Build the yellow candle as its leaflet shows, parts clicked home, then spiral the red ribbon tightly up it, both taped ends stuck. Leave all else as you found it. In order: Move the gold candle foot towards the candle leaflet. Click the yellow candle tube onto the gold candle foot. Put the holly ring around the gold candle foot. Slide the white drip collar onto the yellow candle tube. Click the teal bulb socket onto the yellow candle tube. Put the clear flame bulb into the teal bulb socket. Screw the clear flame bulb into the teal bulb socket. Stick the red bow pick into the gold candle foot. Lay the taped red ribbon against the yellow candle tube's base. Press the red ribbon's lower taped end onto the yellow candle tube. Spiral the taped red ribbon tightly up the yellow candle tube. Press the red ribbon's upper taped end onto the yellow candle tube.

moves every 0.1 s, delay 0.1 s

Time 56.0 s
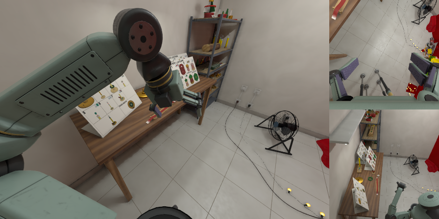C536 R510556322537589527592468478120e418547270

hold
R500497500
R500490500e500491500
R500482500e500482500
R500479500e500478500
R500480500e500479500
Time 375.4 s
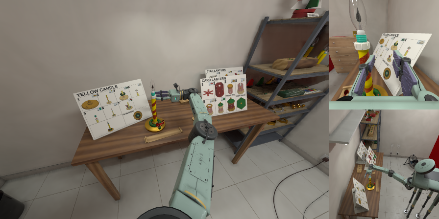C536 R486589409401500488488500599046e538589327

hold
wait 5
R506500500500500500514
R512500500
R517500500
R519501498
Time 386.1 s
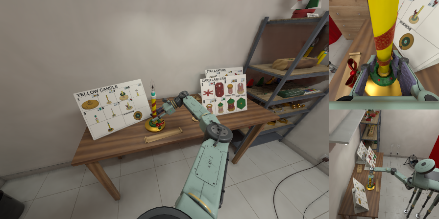C536 R482621395416550478475501597040e550586320

R503497501
R510489502
R516482504501500500500
R518479505
R517480504
R517481504
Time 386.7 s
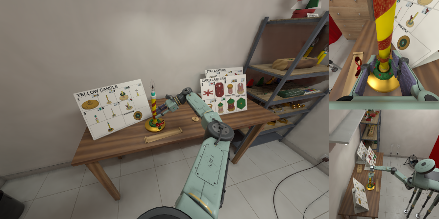C536 R489614397416550478475500597040e550582320

R515483503
R508491501
hold
R500500501
hold
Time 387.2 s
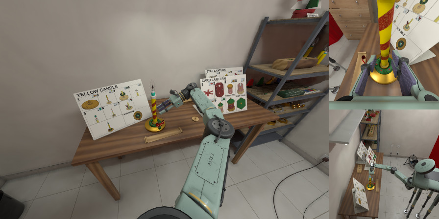C536 R494608397416550478475500597040e549580321

R500500500
R502499499500501499540
R507496497500504498540
R514491495500508497540
R521486492500511495540
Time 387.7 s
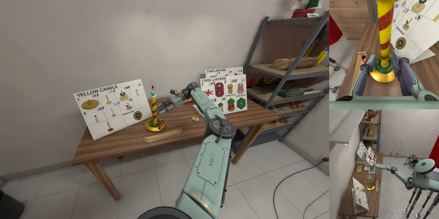C536 R496607397416552481479501598048e554578317

R525483490500513493540
R526483490500514493540e531476466
R527483489500514493500
R527483490500513493500
R527482490500513493500
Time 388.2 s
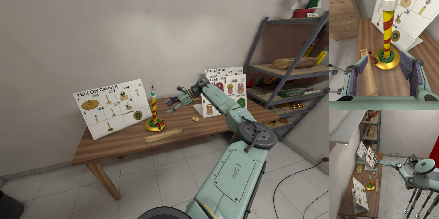C536 R509598391422562502503502600091e570566299

R527482490499514493500
R523485491499512494500
R517489493500509496500
R511493496500505497500
R507496498500503498500
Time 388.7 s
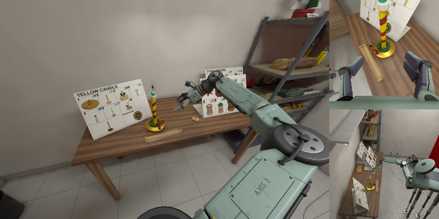C536 R521590387431570518525500597100e575556286

R503498499
hold
hold
hold
hold
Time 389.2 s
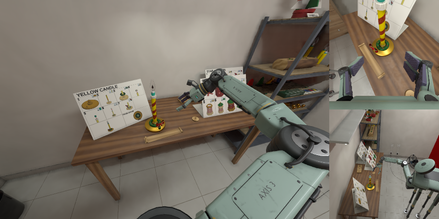C536 R522589386432571519527500596100e575555286

hold
hold
hold
hold
hold
